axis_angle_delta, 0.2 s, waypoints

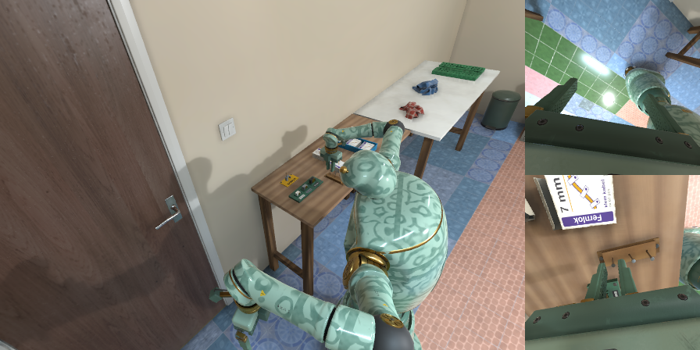R 350 -534 64, 0 1 -100, -92 39 1, 19. L 333 462 310, 0 0 -100, 0 -100 0, 110. Base. Camera 109 735 1083, 36 -69 -63, -92 -38 -11

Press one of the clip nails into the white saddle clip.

right position: 0.0 0.0 -0.9; rotation: -0.36 -0.92 -0.13 0.1
left position: 0.0 0.0 0.0
base: 0.0 0.0 0.0
